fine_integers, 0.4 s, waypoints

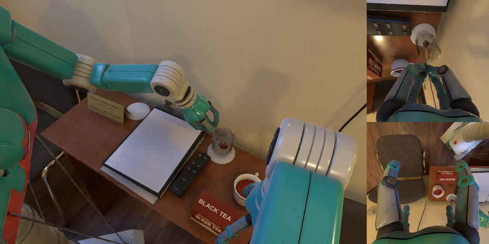R 518 -197 1066, 0 0 -100, 0 100 0, 126, tips 0 -73 123, 72 0 123, 0 72 123, -72 0 123. L 546 171 895, 54 -11 -83, -4 99 -16, 0, tips 0 2 121, 5 0 122, 0 -7 122, -7 0 122. Camera 369 -325 1517, 12 64 -76, 98 -21 -2
51844,-19735,106594,23,-31393,0,12610,0,-7254,12323,7235,0,12329,0,7235,12329,-7235,0,12329,54581,17083,89483,-1124,25677,-1904,0,0,170,12110,517,0,12156,0,-724,12207,-738,0,12205

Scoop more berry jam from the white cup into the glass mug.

51838,-19734,106595,22,-31402,-1,12610,0,-7253,12323,7235,0,12329,0,7235,12329,-7235,0,12329,54574,17800,89230,-1347,25667,-1837,0,-100,-1430,10910,-2483,-700,9556,-200,3176,7607,3262,-100,6705
